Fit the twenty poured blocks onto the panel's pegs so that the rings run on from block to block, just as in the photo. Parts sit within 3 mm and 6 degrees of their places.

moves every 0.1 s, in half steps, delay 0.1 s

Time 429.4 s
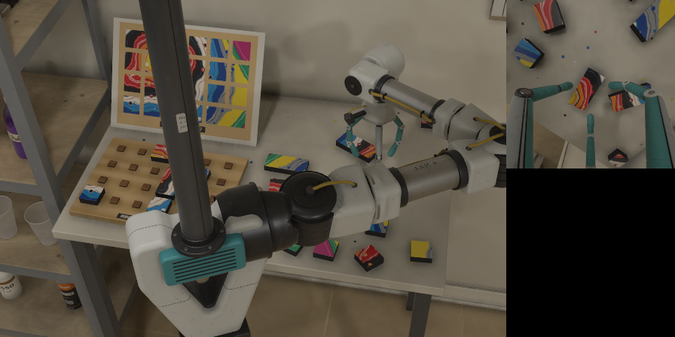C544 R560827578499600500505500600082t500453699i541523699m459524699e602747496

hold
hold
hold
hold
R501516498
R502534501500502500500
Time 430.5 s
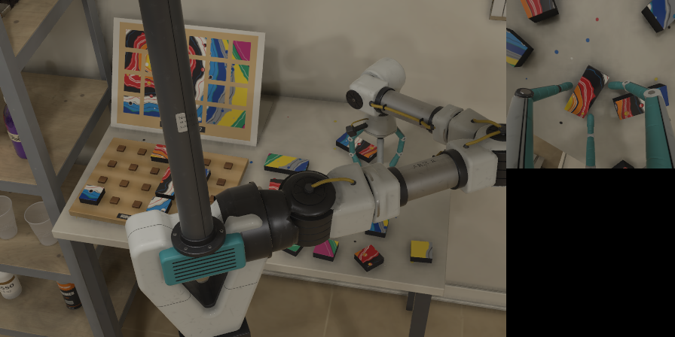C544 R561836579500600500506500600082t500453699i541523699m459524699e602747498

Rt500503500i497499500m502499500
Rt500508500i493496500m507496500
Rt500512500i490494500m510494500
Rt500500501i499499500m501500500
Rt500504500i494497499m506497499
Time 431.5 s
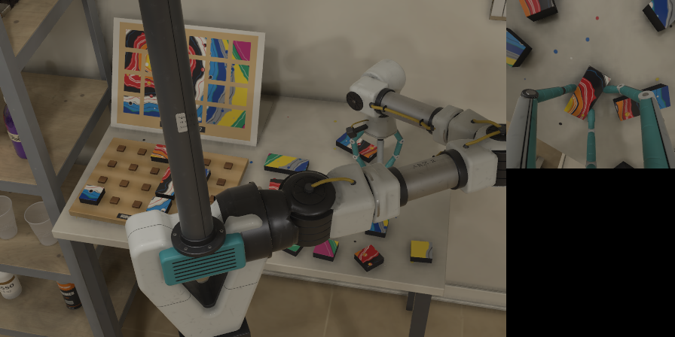C544 R561835579500600500506500600057t500462699i528519699m472519699e602747497

R465414503i498492499m502494499
R431422511
R397440519500502500500
R372462523m500494500
R359478525498504499500
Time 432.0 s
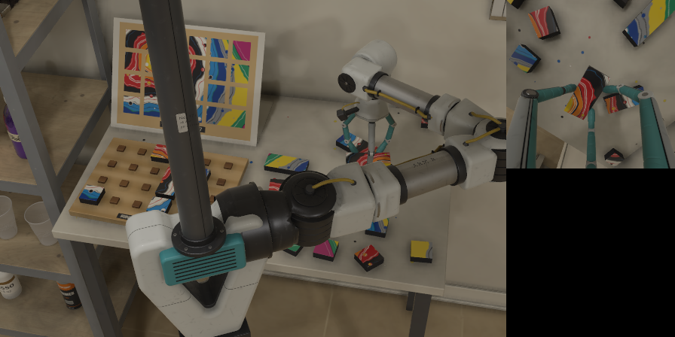C544 R553823580500600501506500600057t500462700i528518699m472518699e600745501

R355490526498506499500i499493500
R350494527500508500500
R350496527500508500500
R350496527502508501500
R350498527500508500500
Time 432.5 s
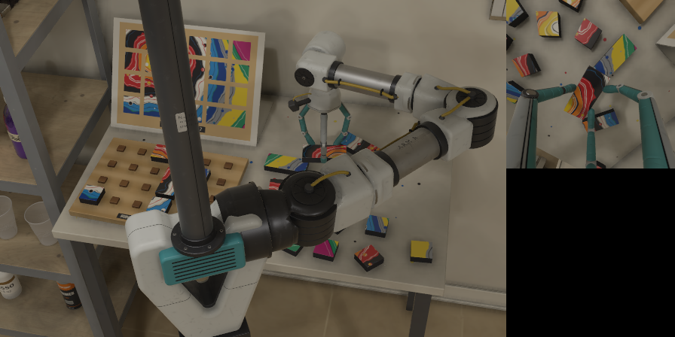C544 R523820587501600500510500599058t500461700i529518699m472518699e587741525

R350498527501508503500i499493499m499494500
R348498526501508503500
R350496527
R350496527500506500500
R350496527500508500500e377430580
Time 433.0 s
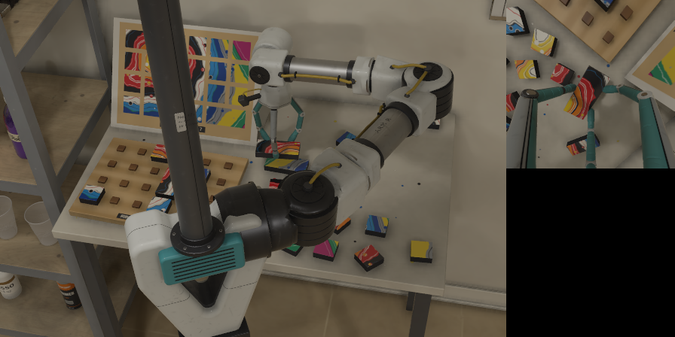C544 R494820593500600500515500599058t500461700i528518699m471517699e568740544

R350496527500508500500e373424572
R352494527502508501500e371434561
R354496528502508501500
R354498528502508501500
R352498529502508501500
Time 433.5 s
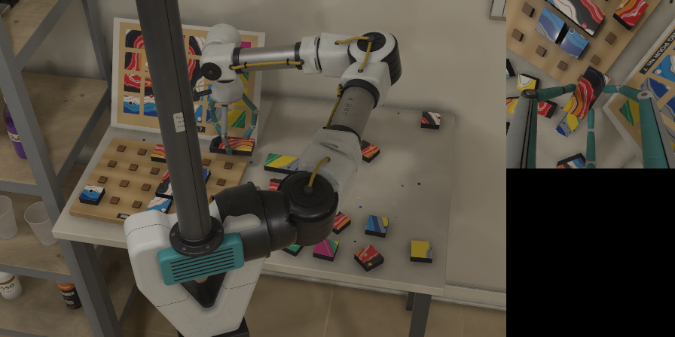C544 R469820598501600499520501598058t500461700i528518699m471517699e548731555

R350498527502508501500e364506535
R351498525501508503500e358506529
R348496526501508503500
R350496527
R350496527502506501500
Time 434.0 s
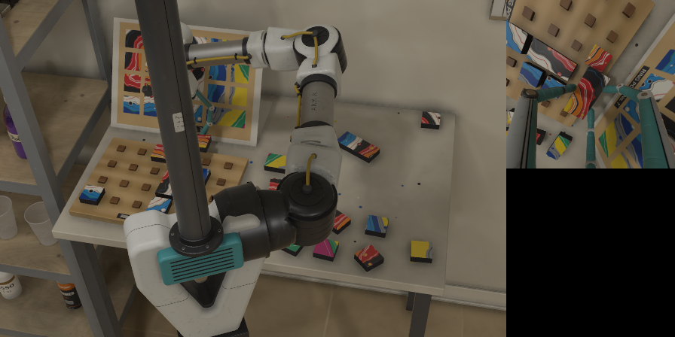C544 R438820604500600499526501597058t500461700i528518699m471517699e515732562

R353500525
R355502524502504501500
R369510520e346534475
R391518517e363532470
R427528510
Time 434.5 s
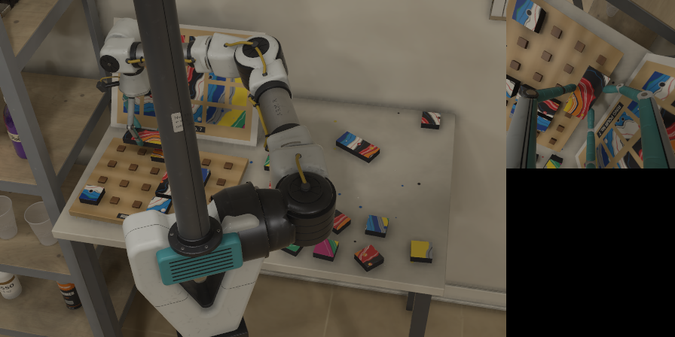C544 R413821609500600499528501596058t500461700i528518699m471517699e490737561

R458534505
R483528501
hold
R499506497
hold
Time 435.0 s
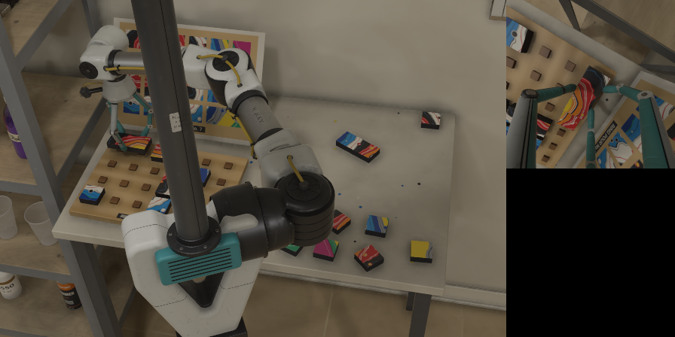C544 R403827611500600500528500596058t500461700i528518699m471517699e478741558

hold
hold
R501508498
R503520499
R503524499
R501522498
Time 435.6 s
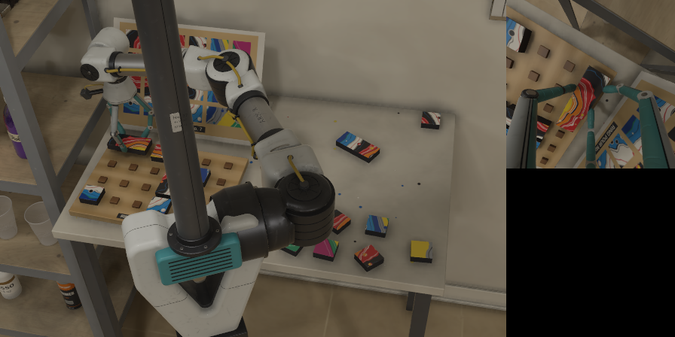C544 R403829611500600500528500596058t500461700i528518699m471517699e478743558

R499516497
R499512497
R499508497
hold
hold
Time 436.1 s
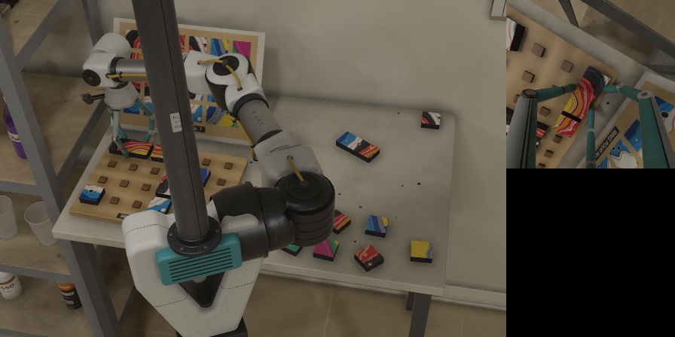C544 R403832612500600500528500596058t500461700i528517699m471517699e478744558

hold
Rt500505499i500497499m500497499
Rt500501500i500500501m501500500
Rt500499500i501500500m499501500
Rt500499500i502501500m498501500
Rt500498500i502501500m497501500
Rt500497500i503501500m497501500
hold
Rt500500499i504502500m496502500
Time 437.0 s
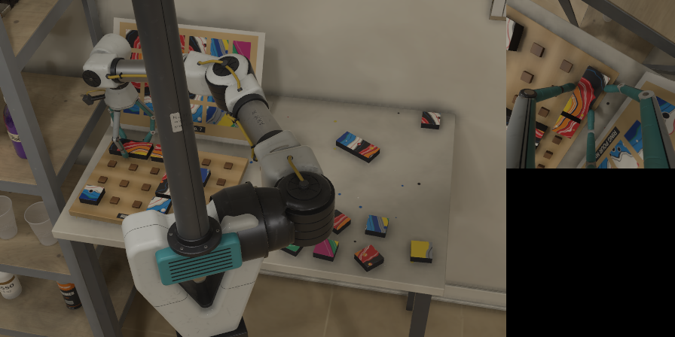C544 R403832612500600500528500596065t500457700i531519699m469519699e478745558

R499484496t500503500i503501500m497501500
R499462496
R512442496
R535432495e540458513
R570440493e582454520
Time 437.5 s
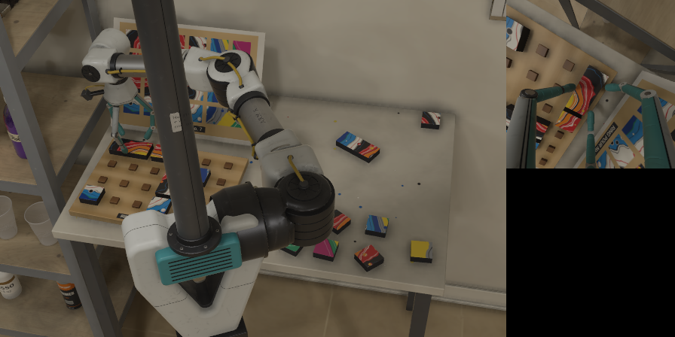C544 R404827611500600500528500596067t500459700i534520699m466520699e479742558

R606456493e620458525
R634474489500498500500e646470525
R649486488e654474517
R654492487498496499500
R654494487498494499500
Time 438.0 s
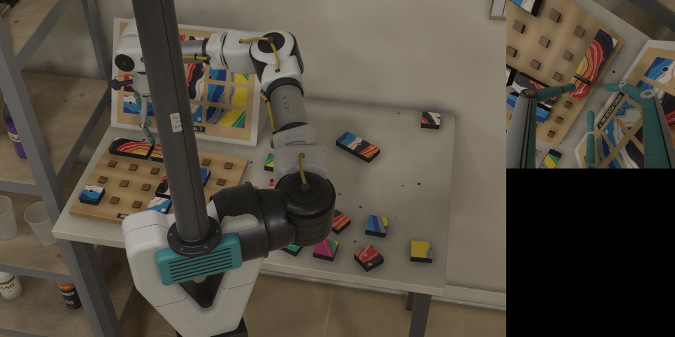C544 R429820610500600501527499596067t500459700i534520699m466520699e508733563

R654496487498490499500
R654498487499484497500e641496481
R654498487499478497500e637498473
R654498487499472497500e631498467
R654498487498468499500e631500459
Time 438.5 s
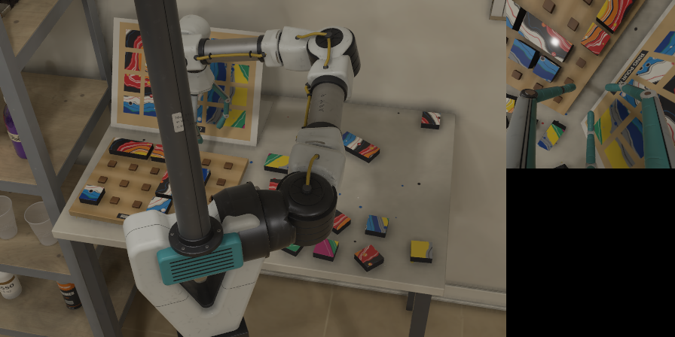C544 R456820609500600501519500598067t500459700i534520699m466520699e530732560

R655498490500466500500
R655498490500466500500
R654498492501466498500
R654498494499466497500
R653498495499464497500e600510438
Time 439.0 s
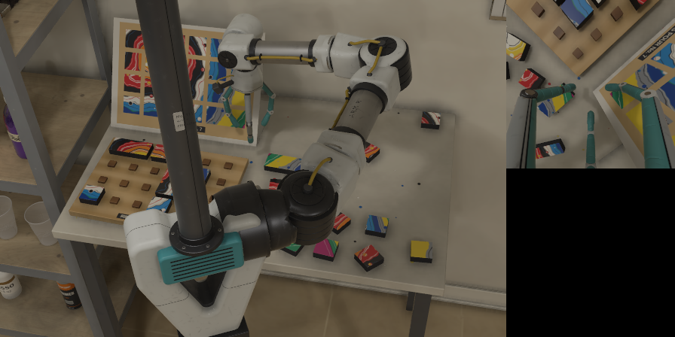C544 R489820607499600501494499600067t500459700i534520699m466520699e560734549

R654496498499464497500e592508438
R654496500500464500500
R655496502500466500500
R654498504500466500500
R656498507501466498500
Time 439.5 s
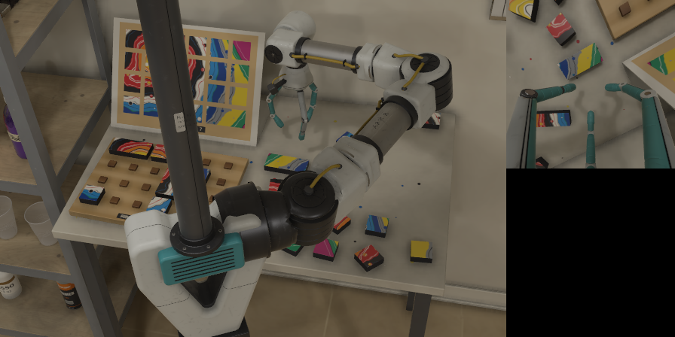C544 R519820608499600500471499596067t500459700i534520699m466520699e577736536

R655498509499464497500e553516446
R655498509499464497500e549510447
R652496510501464498500e540508454
R654496511501464498500e535508457
R654496511501466498500
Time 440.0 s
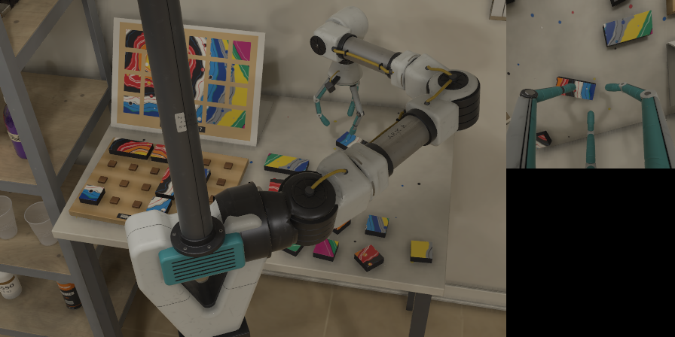C544 R546820610499600500451500587067t500459700i534520699m466520699e585738528

R654496513501466498500
R654498511501468498500
R654498511501470498500
R654498511501474498500
R648504511501480498500
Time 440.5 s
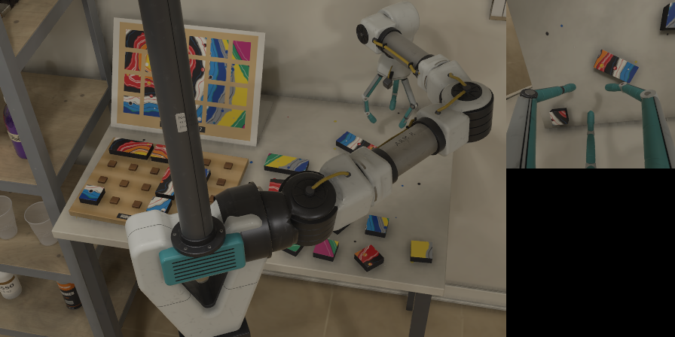C544 R576820613499600500434500575067t500459700i534520699m466520699e590740521

R640514510501486498500e491502516
R613524508
R578536505
R544536500
hold
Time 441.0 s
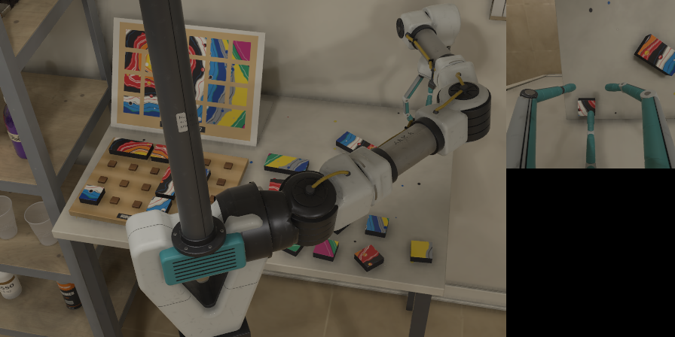C544 R600826615499600500428500569067t500459700i534520699m466520699e589741523

hold
hold
R499498497
hold
hold
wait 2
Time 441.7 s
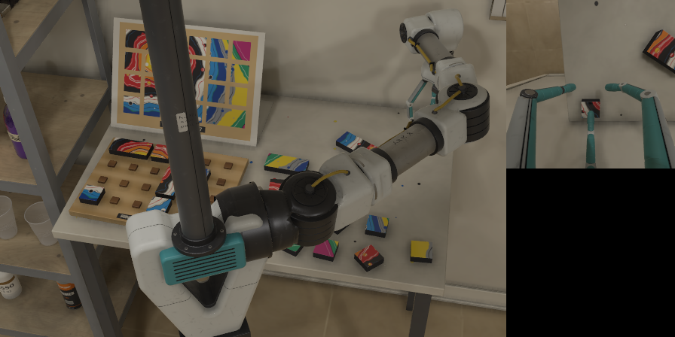C544 R601828615500600500428500569067t500459700i534520699m466520699e589742523

hold
R497496497
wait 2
R497506497497500501500
R496518499496500501500
R498528499495500503500
R498530499496500501500
R499524497
R497516495498500499500
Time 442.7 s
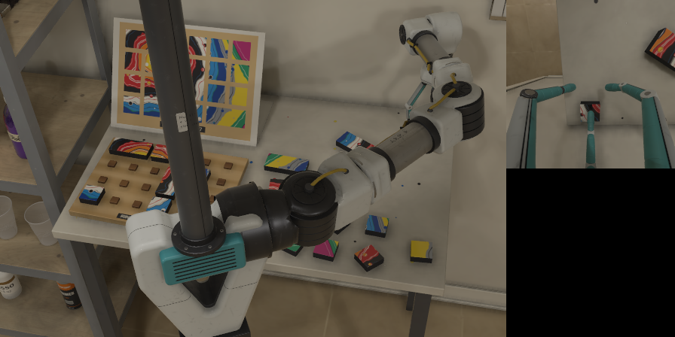C544 R600832615499600497428501569067t500459700i534520699m466520699e587743526

R494508481
R492502468
R487500456
R488498452m500500501
R489488463502500501500
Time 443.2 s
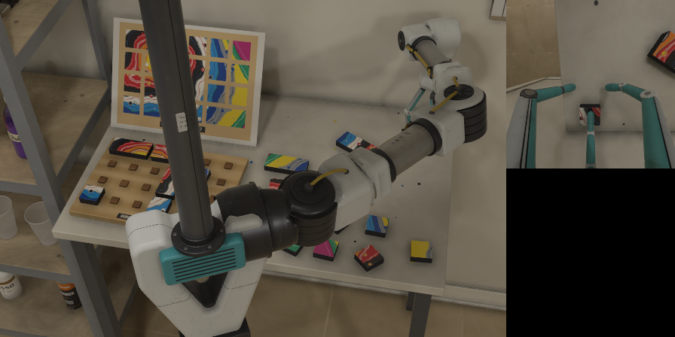C544 R600834612500600497428502569068t500459700i534520699m465521699e589744523

R495478477502504501500m501499501
R497472497504520499500
R502468513504540499500
R503474522504562499500
R506480527503576499500e478490535
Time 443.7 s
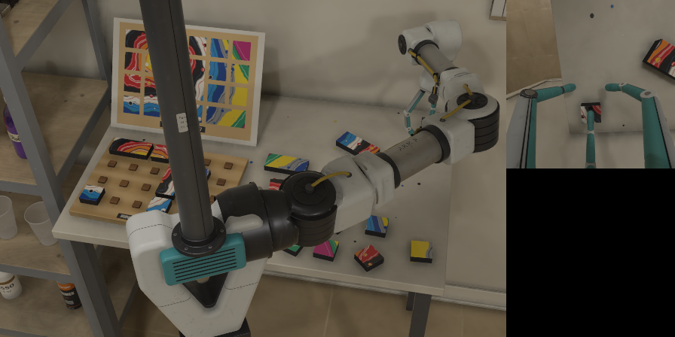C544 R599830610500600499437500577068t500459700i534520699m465520700e592743518

R506488527501584498500
R505490529501588498500
R505494529500588500500
R505496529500588500500
R506498532500580500500
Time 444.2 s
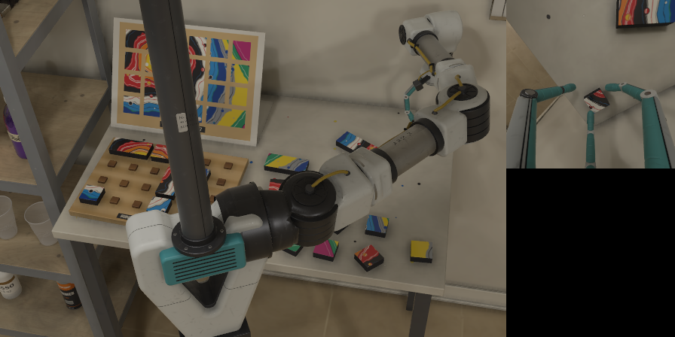C544 R601829616500600500487500599068t500459700i534520699m465520700e587742525

R507500530500568500500
R503498522503546499500
hold
hold
hold
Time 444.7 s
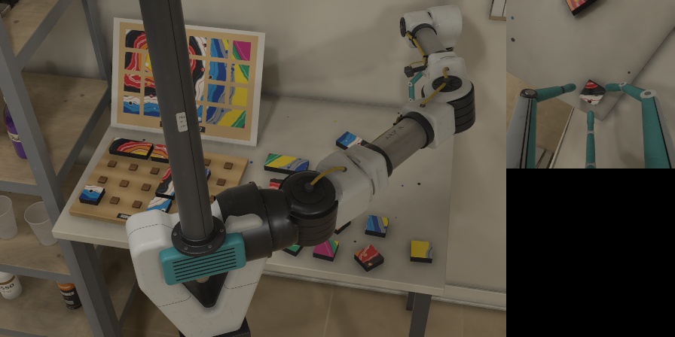C544 R602829621500600500523500597068t500459700i534520699m465520700e584743530

R499496497500500500500
hold
hold
hold
R497502501
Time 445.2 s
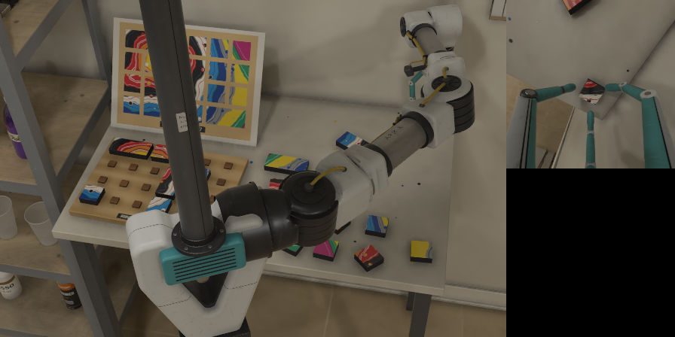C544 R602829621500600500524500597068t500459700i534520699m465520700e583743530

R500508506
R500522506
R501530503e477512526
R499534497
R499530496
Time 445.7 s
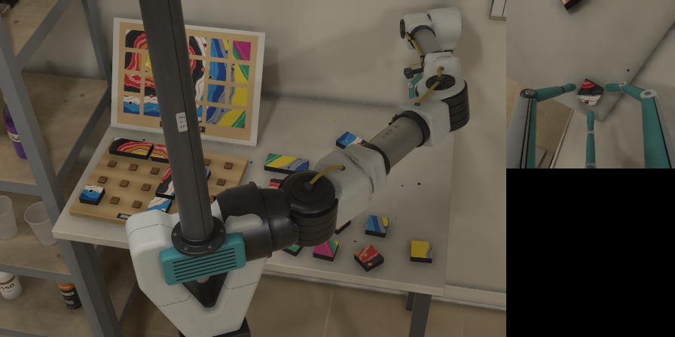C544 R602833622500600500524500597068t500459700i534520699m465520700e581744532

hold
R497510495
hold
R497498495t500503500i498498500m503498499
Rt500509500i493496500m508496499
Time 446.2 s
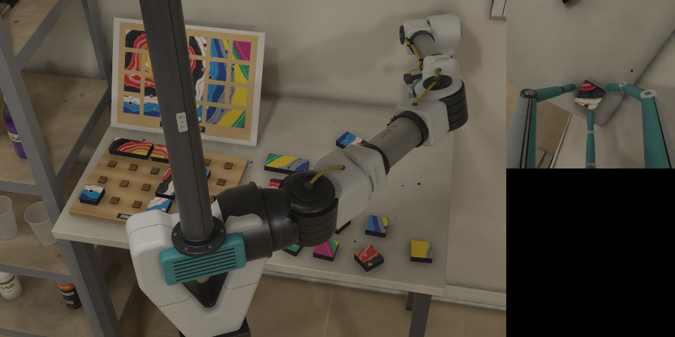C544 R602836623500600500524500597067t500459700i534520699m465520700e581745533

Rt500502500i499499500m502499500
Rt500505499i493496499m507496499
Rt500507498i491495498m509495498
Ri490494498m510494498
Rt500506499
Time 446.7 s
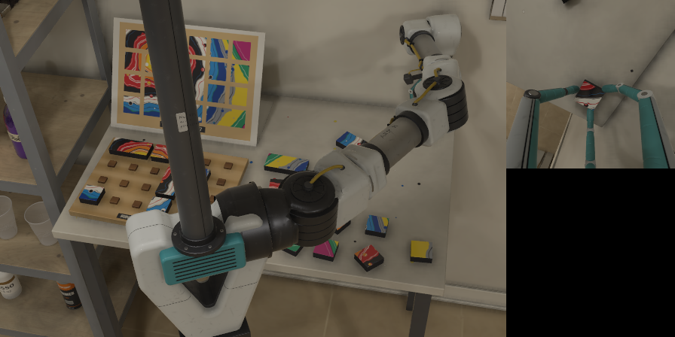C544 R603836623500600500524500597051t500469698i529515699m472515699e581745533

Rt500503500i491496499m510496499
R497492495
R497472495i490497498m509497498
R493446496
R481422494i490498498
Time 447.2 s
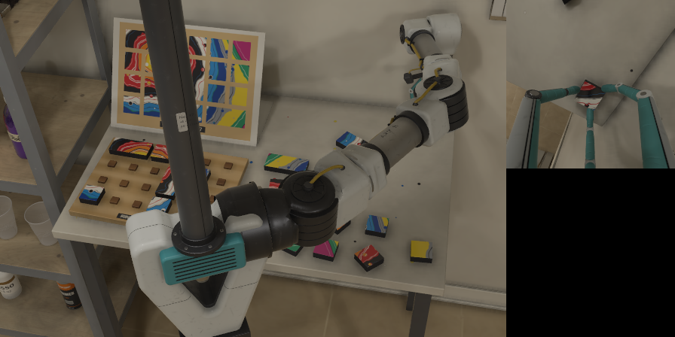C544 R603834623500600500524500597050t500469699i529515699m472515699e581744532

R461410489m510497498
R425422484
R393442480m510498498e518476477
R365464475
R353480473500502500500
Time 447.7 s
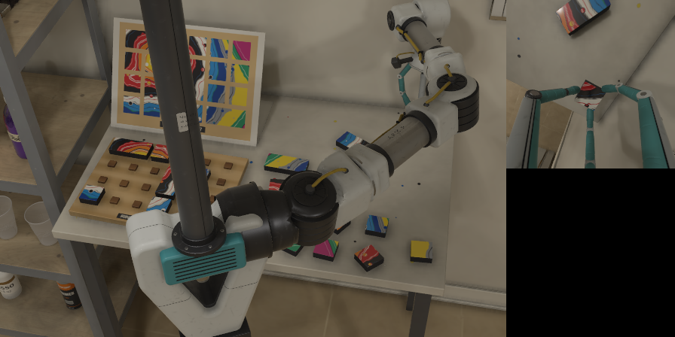C544 R591821621500600501524499597050t500469699i528516699m472515699e585740528

R347490471
R347496473i490498498
R347496473499502502500
R345496472m510498498
R345496472
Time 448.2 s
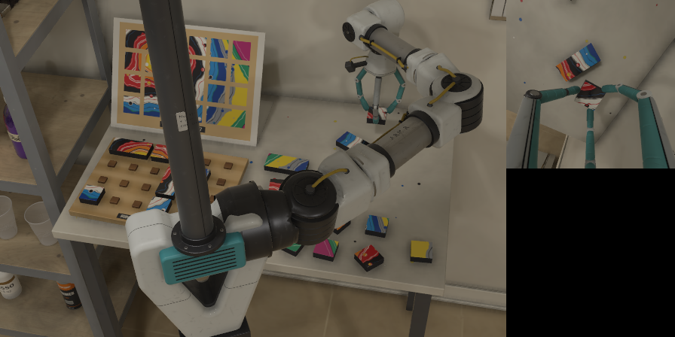C544 R563820617501600501525499597050t500470699i528516699m472515699e586739526

R345496472499502502500
R344496474
R347498473i490498498m510498498
R347498473t500502500
R347496473500502500500
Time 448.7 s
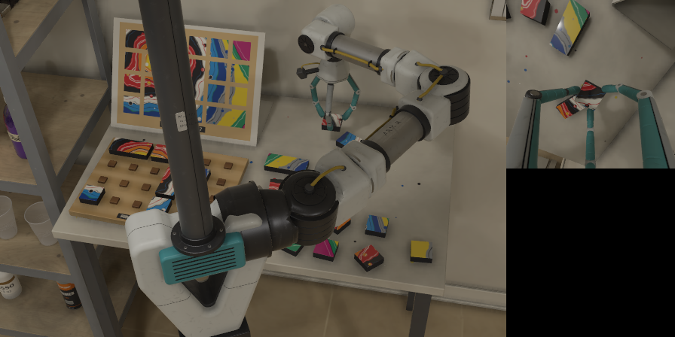C544 R530820612500600500526500597051t500470699i528516699m472515699e579738534

R347498473
R347498473m510499498e433464556
R346498475499502502500e427462556
R346494475e419460554
R347496473e419478555
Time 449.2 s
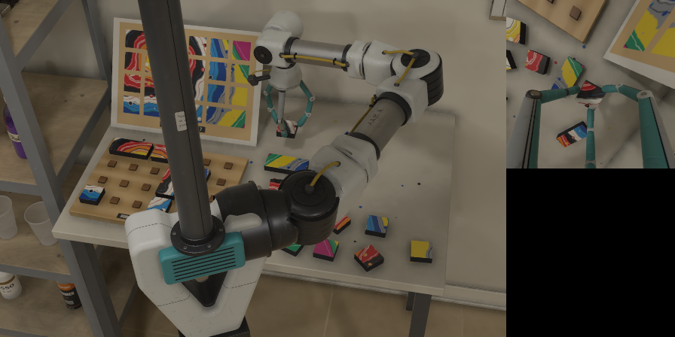C544 R501820607500600500527500596051t500470699i529516699m472516699e566733544

R347496473i490499498e416486552
R347498473500502500500e407490552
R347498473e404494549
R347498473e397496546
R347498473e391498542
